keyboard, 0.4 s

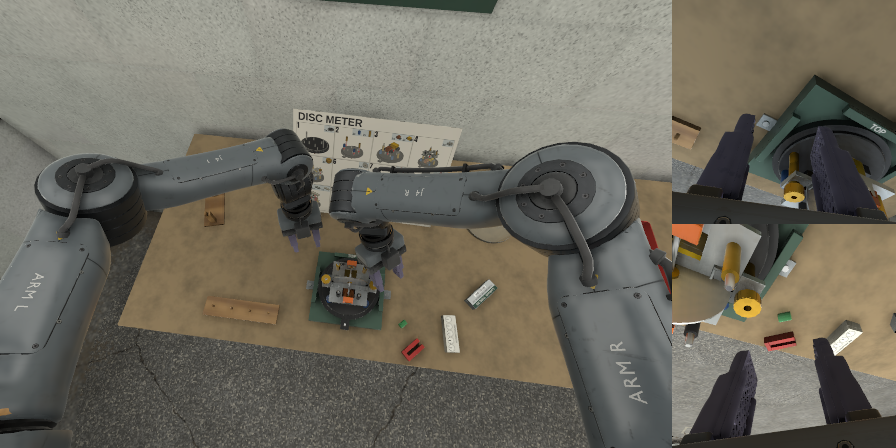R 121 685 168, 27 87 -42, 83 0 55, 46. L -77 725 269, 7 96 -27, 97 0 24, 46. Base. Head 7 66. Camera 837, 0 91 41, 100 0 0

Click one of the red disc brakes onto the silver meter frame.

R> d34 f23 s63 q38 L> d86 f27 w36 k8 q39 l5
